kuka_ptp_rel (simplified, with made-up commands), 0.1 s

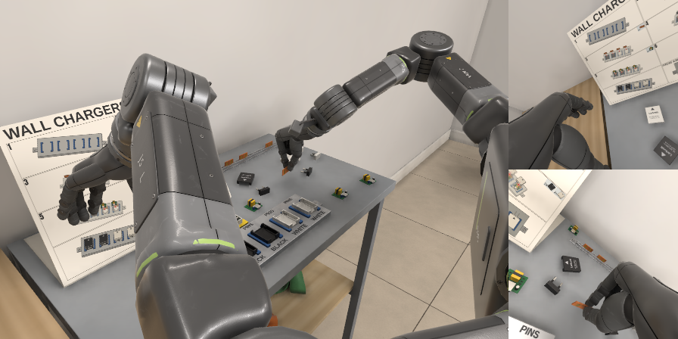R joints 128 52 -122 122 59 -78 94, 501 -266 76, 4 -9 -99, 92 -38 7, 0, tips 15 37 125, 17 50 125, 6 44 67, -10 41 59, -22 41 54. L joints 116 50 -86 97 77 -82 48, 567 238 208, 0 0 -100, -100 0 0, 96, tips 15 12 123, 21 -106 124, 4 -106 125, -13 -107 122, -28 -104 102. Torso joints 208. Base. Camera 232 551 525, 35 -80 -48, -91 -42 3

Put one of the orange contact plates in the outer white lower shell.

R: PTP_REL {A1 -0.54, A2 -2.84, A3 1.33, A4 2.66, A5 1.13, A6 -3.22, A7 4.63}
R: GRIP(0.6)
